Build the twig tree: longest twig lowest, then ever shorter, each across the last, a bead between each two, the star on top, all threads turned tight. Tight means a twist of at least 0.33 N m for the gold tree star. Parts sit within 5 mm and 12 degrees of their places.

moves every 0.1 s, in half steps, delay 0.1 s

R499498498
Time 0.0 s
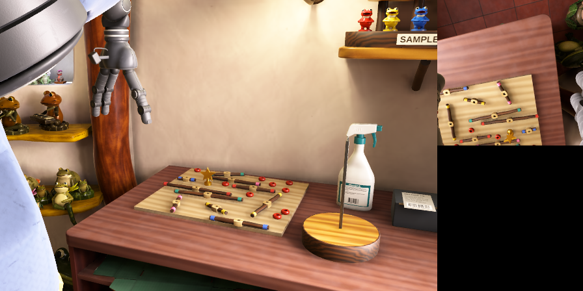C515 R437545507500600500421500562153t500408677i515590678m485590678e510428430

B503501502
B509505506
B518510511
B526515517
B533520522
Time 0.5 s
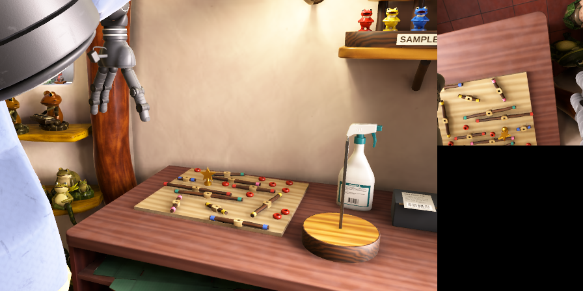C515 R434544513499600501420499560153t500408677i515590678m485590678e509429437

B538523525
B542524527
B543525529
B542525529
B540524527
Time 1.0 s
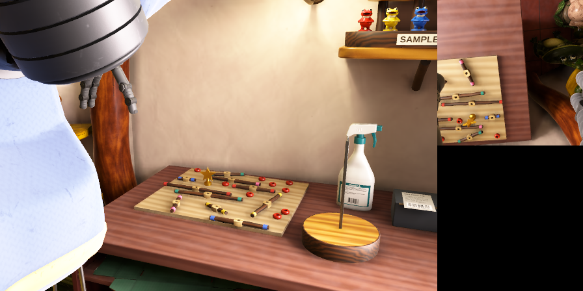C515 R419545542499600500414499551153t500408677i515590678m485590678e502428471

B536521523
B530517519
B523513515
B514508510
B506503504
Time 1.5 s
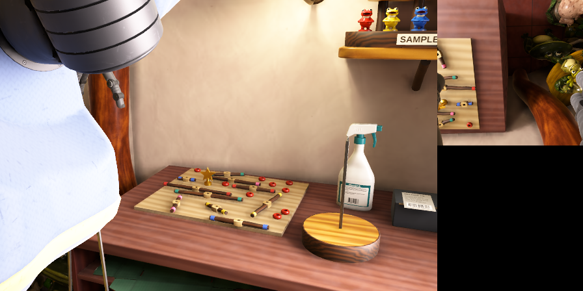C515 R405545562500600500410500544153t500408677i515590678m485590678e492428500

hold
hold
hold
hold
hold
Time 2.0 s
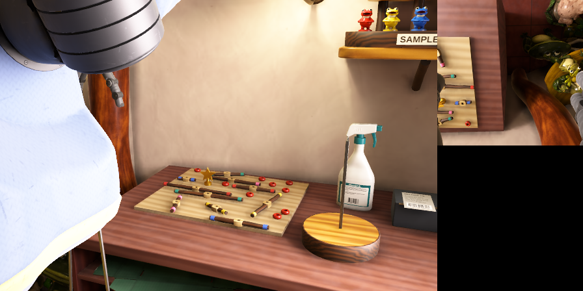C515 R405545562500600500410500544153t500408677i515590678m485590678e491428502

hold
hold
hold
R499500498
Re501502506
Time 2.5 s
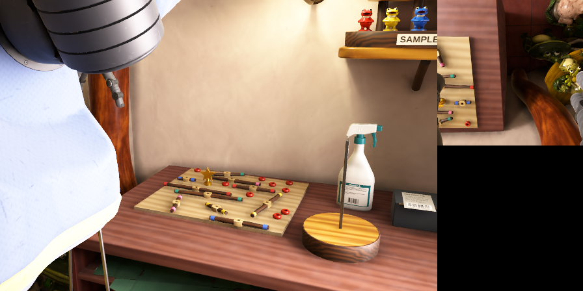C515 R404545562500600500410500544153t500408677i515590678m485590678e491428502

Re500496509
Re501492511
Re501492511
Re500490509
R498498496e500492509
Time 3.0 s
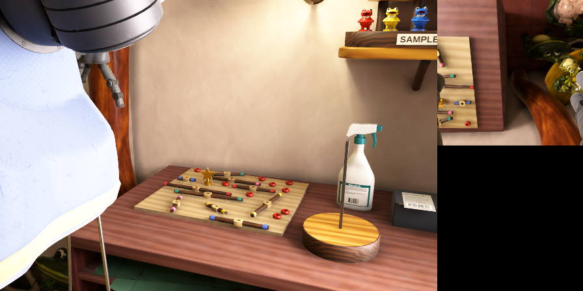C515 R405545563500600500410500544153t500408677i515590678m485590678e492426504

R499496498e501496506
hold
hold
hold
hold
hold
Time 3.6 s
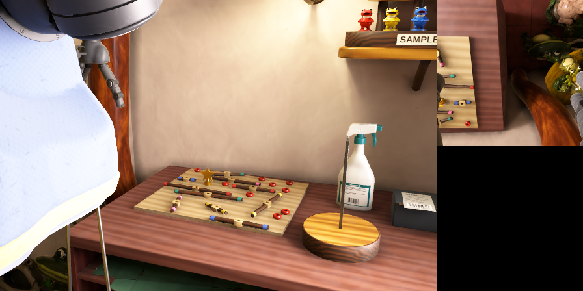C515 R405545563500600500410500544153t500408677i515590678m485590678e492424505

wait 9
R504502500500504500500t500503500i500497500m500497500
R513508503502508499500t500512500i500489500m500489500
R524514508504514498500i500488500m500488500
R535518516505522497500t500510499i500489499m500489499
R545524522506528495500t500508499i500490499m500490499
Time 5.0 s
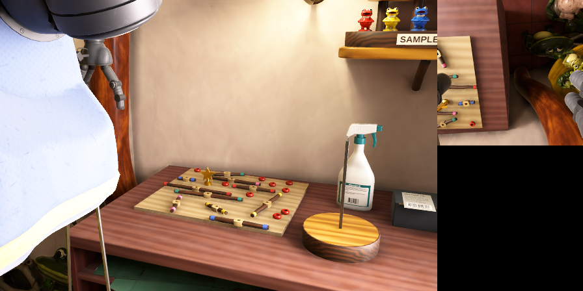C515 R408547564500600501413500550140t500418677i515580679m485580679e494426505

R554530526507532492500t500507500i500489500m500489500
R560536530507536492500t500506500i500488500m500488500
R563538531507536492500t500506500i500488500m500488500e514526506
R566542531506536490500t500507500i500488500m500488500e509530509
R567544531504536491500t500508500i500488500m500488500e507534510
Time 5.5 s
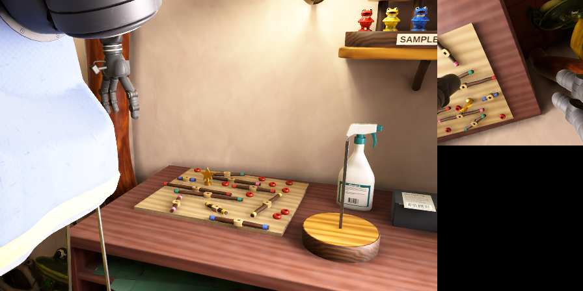C515 R424556572507600506433501574113t500429677i515564678m485564678e499432506

R568546532504534491500t500508500i500488500m500488500
R570548531506534490500t500509500i500488497m500488497
R572550530503536489500t500509500i500488492m500488492
R572550530503536489500t500510500i500487486m500487486
R573550528504536491500t500510500i500488485m500488485
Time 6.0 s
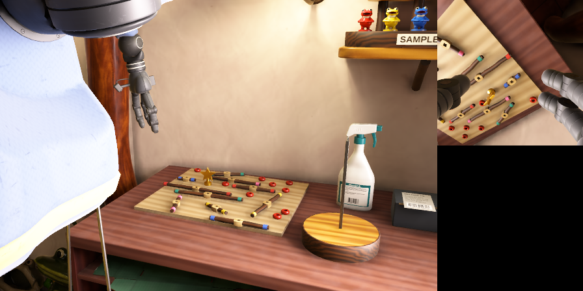C515 R444570581517598504463502593081t500441677i515545675m485545675e502443509

R575552524505536493500t500510497i500489490m500489490e497528508
R577552523505536493500t500512490i500490495m500490495e490516507
R575548520505534493500t500512485i500498499m500498499e499530507
R573546514505532493500t500512485i500496499m500496499
R568542510506530495500t500510491
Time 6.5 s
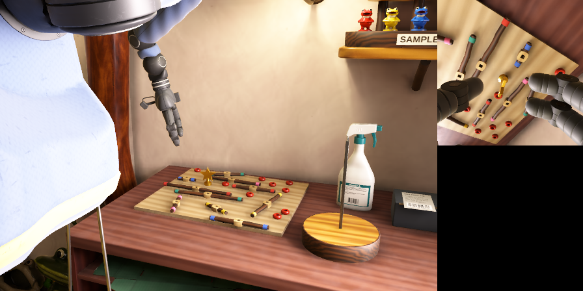C515 R466585588525597500497501600047t500459668i515528660m485528660e502451511

R559534506505526497500t500508496i500497500m500497500
R549528499505520497500t500506499
R532516497503514496500t500494504i500499500m500499500
R518508495501508497500t500502500
R507502496502504499500
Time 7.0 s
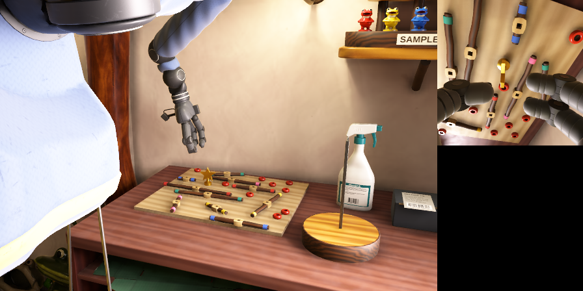C515 R482594590527596498519497598034t500470659i515526660m485526660e509460510

hold
hold
Rt500501500
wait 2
R497496499
R495494498
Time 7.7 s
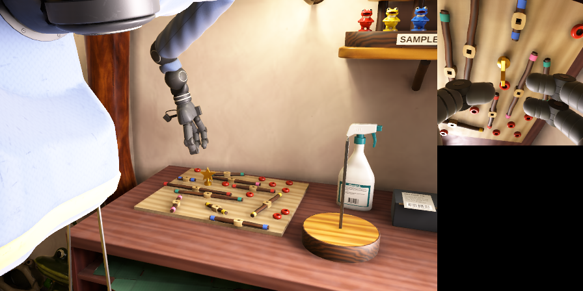C515 R483595589528596498521496598032t500472659i515526660m485526660e510461510

hold
hold
hold
R505502497499498498500
R516510492
R527520486498496496500e503512501
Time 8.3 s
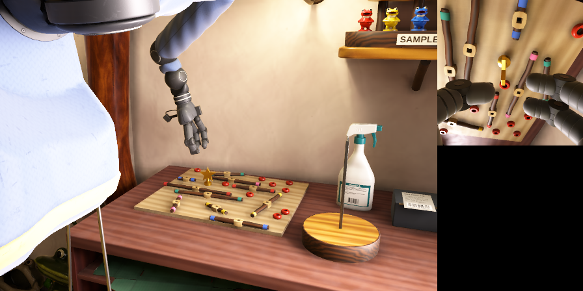C515 R484595589528596498520497598031t500472659i515526660m485526660e510461510

R536530483499494494500e504514500
R531544486499494494500e502530504
R523556488500496496500e499546507
R510558493e493548508
R503552496
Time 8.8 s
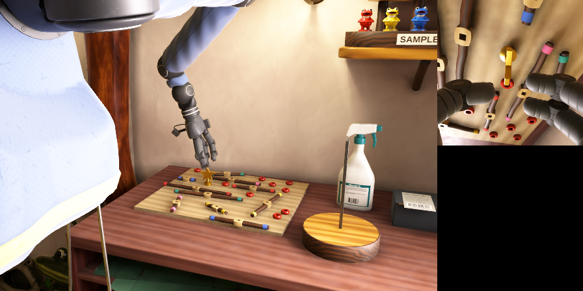C515 R492608586532595498516497599031t500472659i515526660m485526660e512466510

R496542497
R497530499499500498500
R496522497
R499514498
R499504498
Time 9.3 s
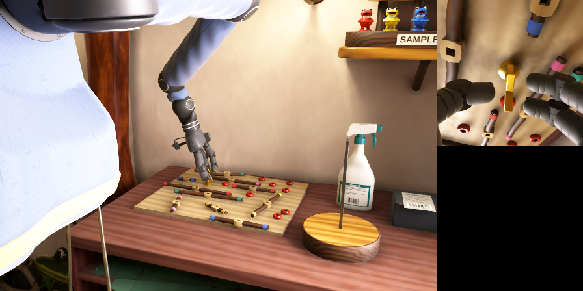C515 R492618586533594497516497599031t500472659i515526660m485526660e510474511

hold
R497498499
R497498499
Rt500504500i500496500m500496500
R496494500t500505500i500495500m500495500
R496492500i500495500m500495500
Rt500503500i500495500m500495500
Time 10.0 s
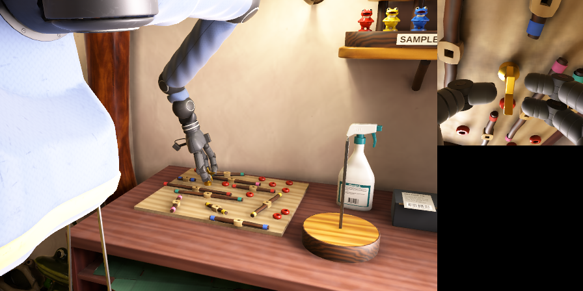C515 R492618586533594497516497599026t500475659i515523660m485523660e510475511

Rt500503500i500495500m500495500
Rt500503500i500495500m500495500
Rt500504500i500495500m500495500
Rt500504500i500495500m500495500
Rt500504499i500495500m500495500
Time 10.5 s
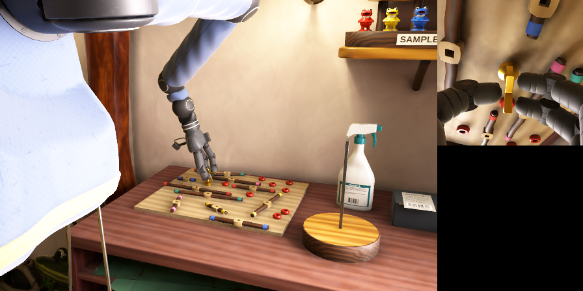C515 R492618586533594497516497599014t500480659i515516660m485516660e510475511

Rt500504499i500495500m500495500
Rt500504500i500495500m500495500
Rt500499500i500498500m500495500
Rt500500499i500499499m500499499
Rt500503498i500498498m500499498
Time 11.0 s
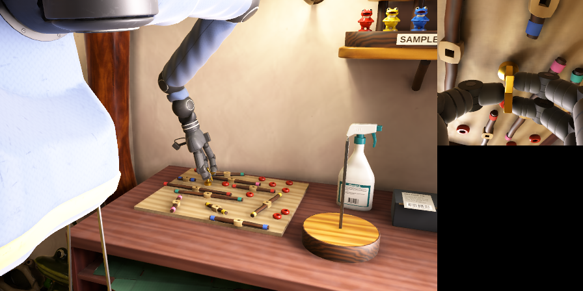C515 R492618586533594497516497599005t500484659i515511661m485510661e510475511

R497496499t500506497i500497498m500499498
R497488499
R495478498499498498500i500496499m500496499
R492464497498496496500i500496498m500496498e480478506
R490450494496492493500
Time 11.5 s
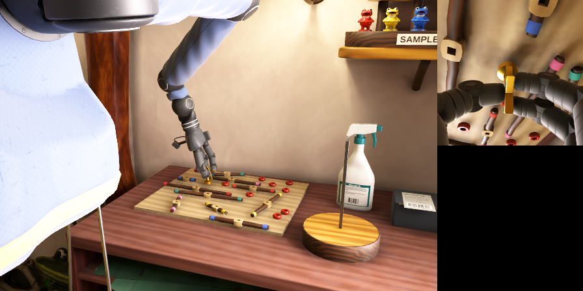C515 R492616586533594497515497599004t500485658i515511660m485511660e510473511

R486434487493486490500m500496498
R481420481492482488500
R481412472492476484500
R481406463493470481500e473422496
R482406453494468483500e478410489
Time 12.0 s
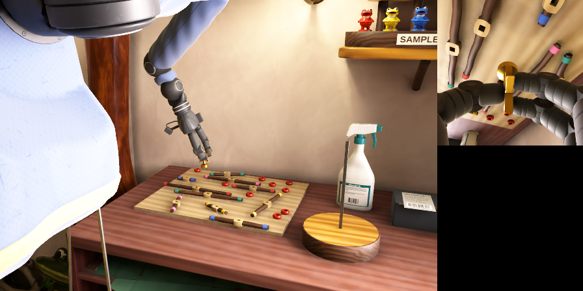C515 R489597581543590498500502600004t500484658i515510660m485510660e505458511

R484408443494466485500e492408480
R489418431496466488500e512416471
R494424422498466492500e528418463
R500436412499466498500e548422453
R503448402499466503500e562430446
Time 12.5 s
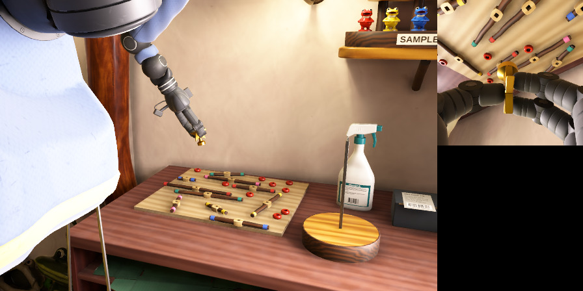C515 R486574565552585513468506595004t500484658i515510660m485510660e506431504

R506462393499466507500e579446439
R507478391498466510500e589460436
R508494393497468513500e598482436
R504508394496468513500e600498437
R500526399496466513500e600520444
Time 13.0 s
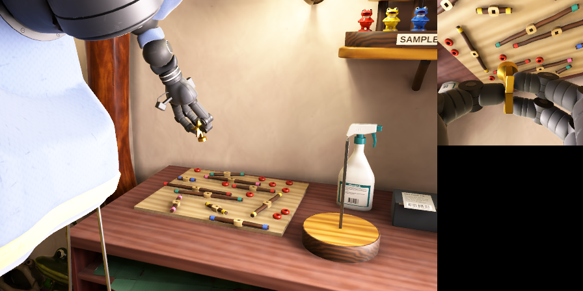C515 R488565537540587529438502579004t500484658i515510660m485510660e527416487

R497540407496466513500e600536449
R493556416494466514500e596558455
R488568425495464512500e593576461
R485580436496464509500e586592470
R481588445495466507500e581604474
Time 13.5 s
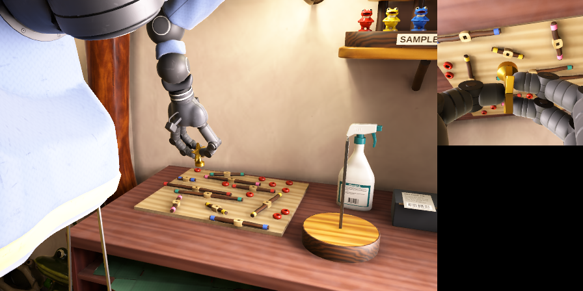C515 R487578513518592535416496554004t500484658i515510660m485510660e551427475

R479592450495468507500e572612474
R478594457496470506500e565614473
R478592466497474504500e553610477
R478586475497478504500
R483572484497486504500e548612466
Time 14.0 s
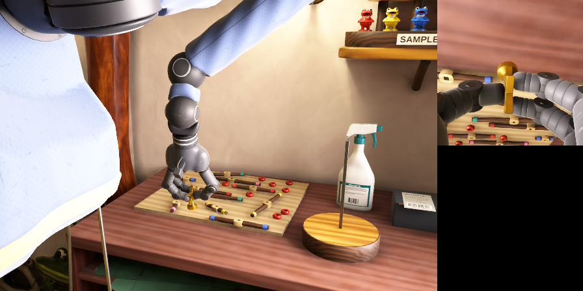C515 R481604500503594535404493527004t500484658i515510660m485510660e565456472

R488558490498492501500e549616455
R492540493e538592460
R495524498e524558472
R495510498502502499500e512532485
Re509514491
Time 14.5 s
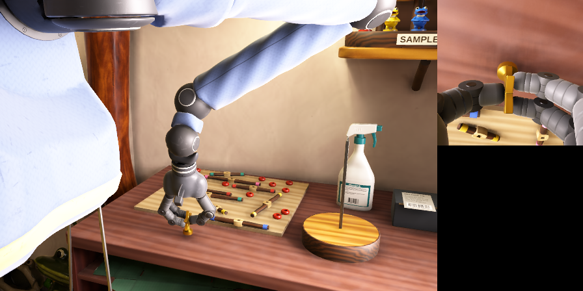C515 R479619498500594533402493520004t500484658i515510660m485510660e573480466

hold
hold
R498498501t500503499i500497499m500497499e513510486
R498500501t500501500i500499500m500499500e514522479
R497500499t500499500i500501500m500501500e519528477
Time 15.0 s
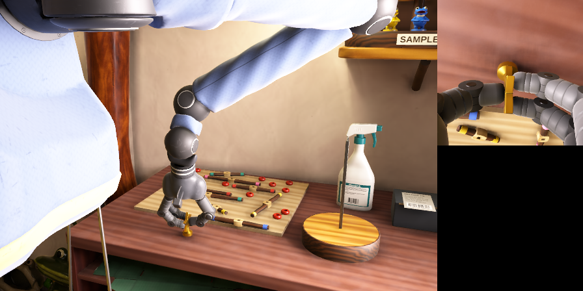C515 R479620498500594534402493521004t500484658i515510660m485510660e574483465

Rt500498500i500502500m500502500e517528476
Rt500497499i500503499m500503499
R498496501t500496500i500504500m500504500
R499488503t500488501i500513500m500513500
R501480506500502500500t500491500
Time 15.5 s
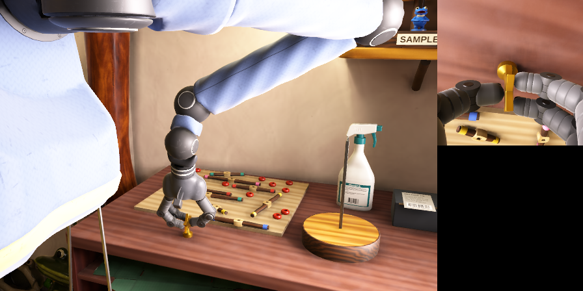C515 R479620498500594534402493521010t500481658i515513660m485513660e576487462

R503474519500508500500t500494500i500510500
R504474529500516500500m500504500
R503480537500522500500
R502486544497526499500m500501500e474478536
R505492549496530497500e463478546
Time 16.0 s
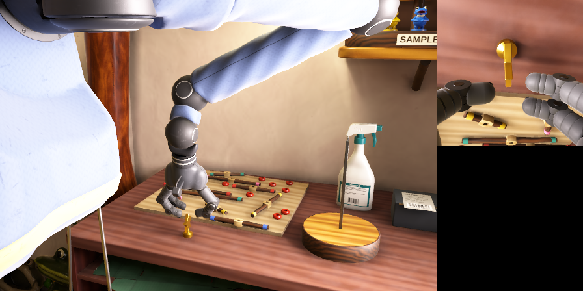C515 R480615504503594534405492531031t500472658i515526660m485525660e573482465

R504498552496534497500e459482551
R501500551495536498500e458490546
R501500551495538498500
R502502551495538498500
R501504546493536499500
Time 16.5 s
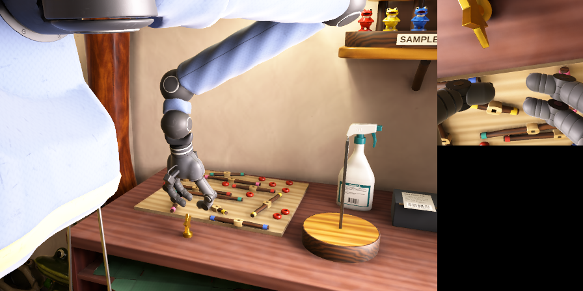C515 R482615518514595526420495560032t500472659i515526660m485526660e562478479

R499502546493536499500e458490537
R501502545495536498500e456486541
R499500546495536498500e461496534
R497500542493536499500e468508525
R498500539493536499500e468514525
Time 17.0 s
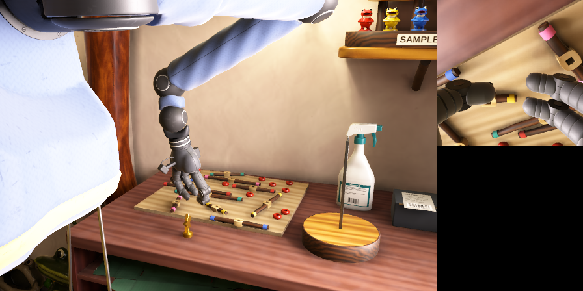C515 R483616531521597514446500584032t500472659i515526660m485526660e550476489

R500498540493536499500
R497496542493534499500e465500525
R496496540493534499500e460496527
R494492541492536497500e457494529
R495490543492536497500e451480532
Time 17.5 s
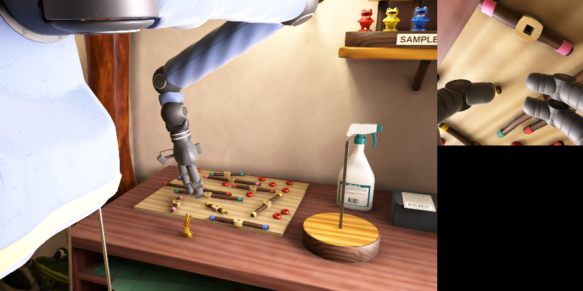C515 R483616542524597498478507597032t500472659i515526660m485526660e541477496

R495490547495536498500e448486529
R494488550494536496500e446490530
R493488553492536497500e436490533
R493478564494534496500e430498534
R494486562493532495500e435520531
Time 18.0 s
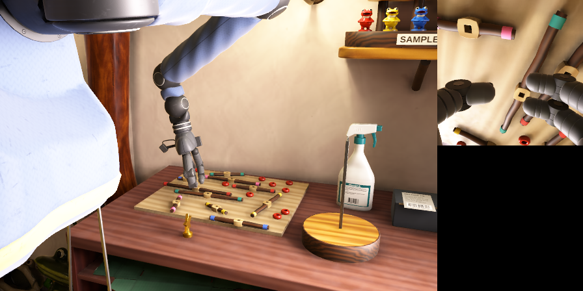C515 R482613556522596482513515598032t500472659i515526660m485526660e525472504

R494492557493530495500e424520532
R495504547495526496500e425510530
R497516533498520496500
R499518516499512498500
R500518504499508498500
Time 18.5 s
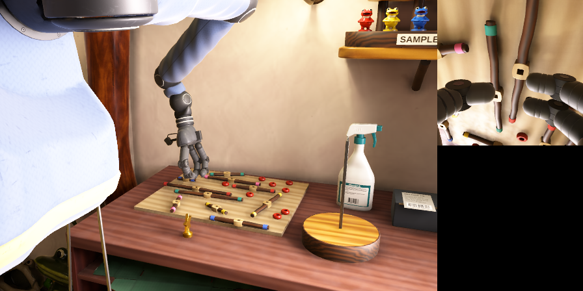C515 R481614570519594471540520590032t500472659i515526660m485526660e508476512

R500510500
hold
R497498499
hold
hold
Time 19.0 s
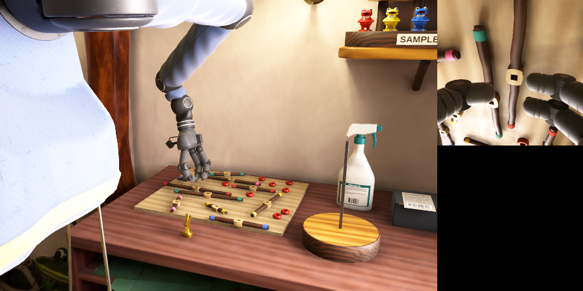C515 R481616571518594470543520588032t500472659i515526660m485526660e506479512

hold
R499506498
R499514498500502500500
R499522498
R498526496
R496522497500500500500
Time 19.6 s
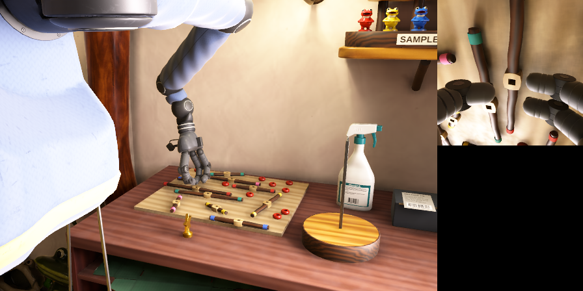C515 R482620571518594469544520588032t500472659i515526660m485526660e506482513

R497512499
hold
R496504497
hold
Ri500503503
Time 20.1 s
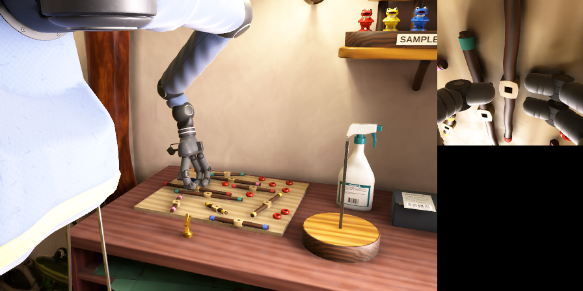C515 R482623571518594470544520588030t500472659i515524658m485526660e506484513

Rt500505500i500499503m500496500
R494498496i500498502m500495500
R494494496t500505500i500497502m500495500
Rt500504500i500496501m500495500
R496496497i500495500m500495500
Rt500503500i500495500m500495500
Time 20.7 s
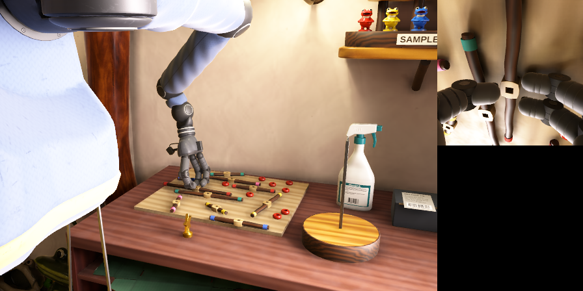C515 R481622571518594470544520588020t500478659i515521660m485520660e506484513

Rt500503500i500495500m500495500
Rt500503500i500495500m500495500
Rt500500499i500499499m500499499
Rt500502497i500499498m500498498
Rt500503497i500499498
Rt500504498i500497499m500497499
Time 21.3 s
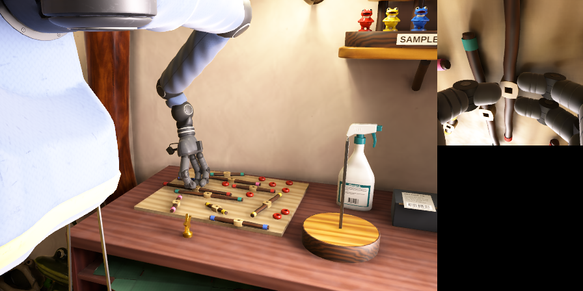C515 R481622571518594469544521588015t500479658i515517660m485516660e505484513

hold
hold
R499496498
R499488498500498500500
R498478496500496500500e495486503
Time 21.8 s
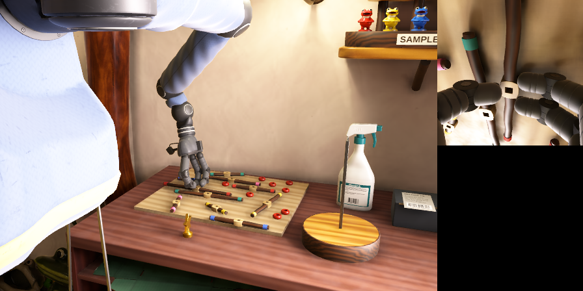C515 R481622571518594469543521588015t500479659i515517660m485516661e506484513

R497464495499490498500e494470505
R497454490497484499500
R499450485497478499500
R502442483498472496500
R503442476496468497500
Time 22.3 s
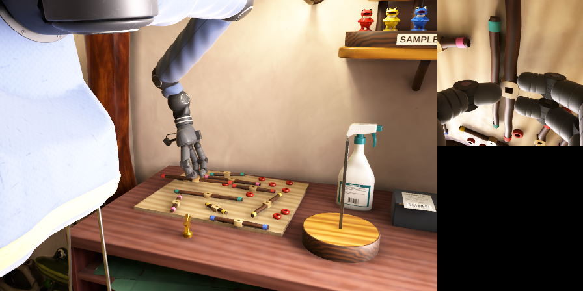C515 R482611568523593472530521593015t500479659i515517660m485516661e507474512

R504440473496466497500e497436495
R506440472496464497500e499438494
R505442470496462497500e500440491
R507446470498462496500e505444488
R509448470498464496500e508444485
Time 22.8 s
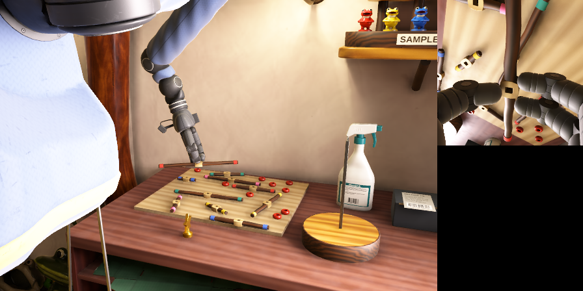C515 R484596561534592480497523597015t500479659i515517660m485516661e509455509

R511448469498464496500
R510450468498462496500
R512450467496462497500
R514452466496464497500
R517452464499464498500
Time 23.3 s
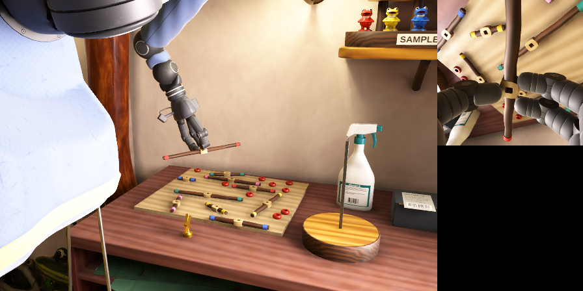C515 R488582553542590493463525590015t500479659i515517660m485516661e513438503

R519454463499464498500e527444466
R521456462499464498500e530444462
R523456461497462499500e539448458
R529456460498462501500e549452450
R531458459498464501500
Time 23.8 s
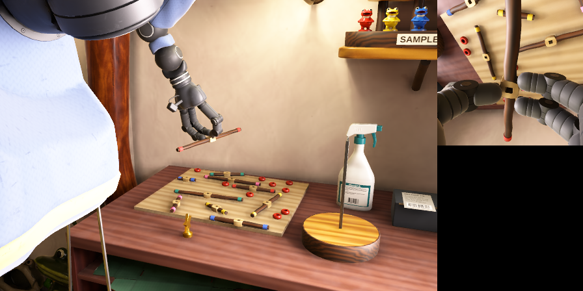C515 R495570543543590508434525570015t500479659i515517660m485516661e522421492

R533460456498464501500
R535462455498464501500
R540462455498462501500e569466424
R543464453496462502500e575468414
R546468449496464502500
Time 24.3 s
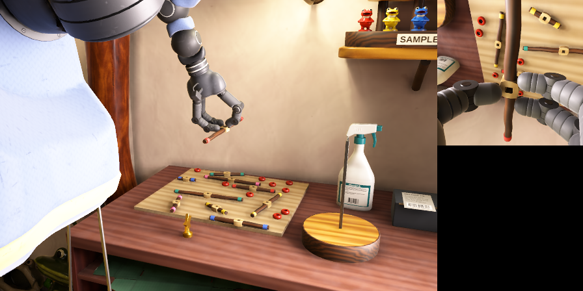C515 R505560531537590522413525542015t500479659i515517660m485516661e538409474

R548470448496464502500
R550470449496464502500
R552472448496464502500e589500380
R552474448495462503500e584506374
R552476448494462501500
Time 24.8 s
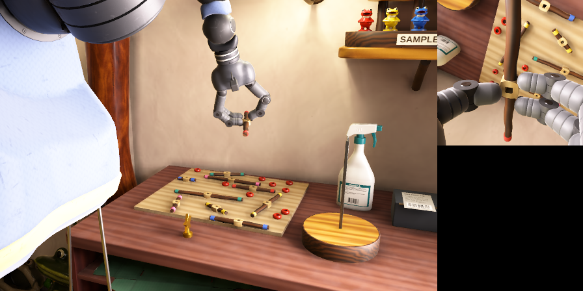C515 R520553517526592530403524508015t500479659i515517660m485516661e562405445

R552478448496464502500
R552480448498464501500
R550480449498462501500e567540355
R548482448496462500500e557544358
R547482451498462501500e548554358
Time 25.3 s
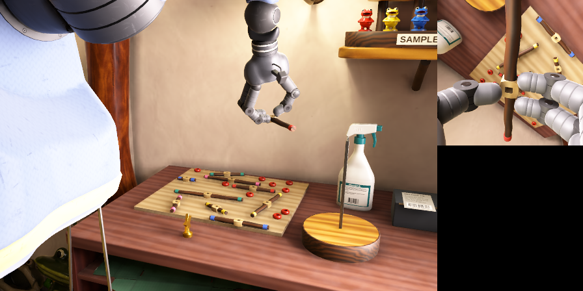C515 R535547503513593534407523472015t500479659i515517660m485516661e583412406

R547484451498462501500t500503499m500496497
R547484451498462501500
R547486451498464501500
R545488452500464500500
R546488449500462500500
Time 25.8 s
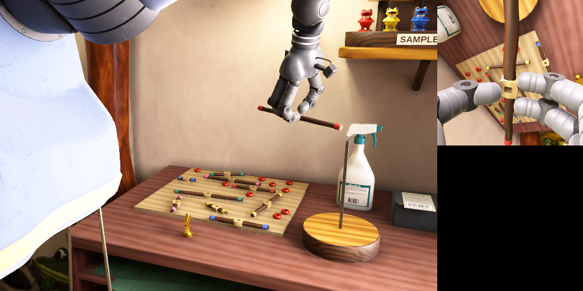C515 R549544489499593536423522441015t500479659i515516660m485516660e593428369

R548488448498462501500
R547490447498462501500e510608410
R548490448498464501500e509618421
R549492446498468501500e502606434
R544494450497474499500t500504498m500497499e499582449
